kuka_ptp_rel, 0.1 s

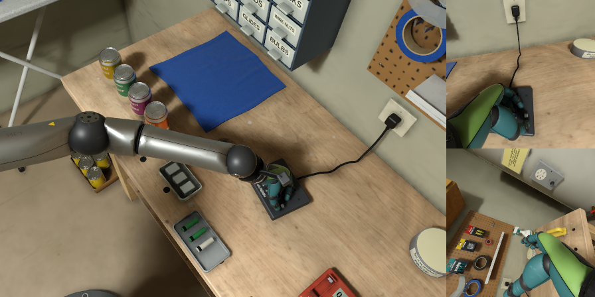R joints 14 22 18 142 20 -71 116, 504 -321 363, 85 51 14, 53 -81 -27, 96, tips 15 -12 123, 21 106 124, 4 106 125, -13 107 122, -28 104 102. L joints 72 6 -77 43 54 -51 76, 768 -4 40, 3 -48 -88, -91 -37 18, 17, tips 15 -24 124, 16 -68 125, 6 -44 75, -10 -40 66, -22 -39 59. Camera 417 -272 941, 27 45 -85, 90 -44 5

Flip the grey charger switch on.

L: GRIP(17.0)
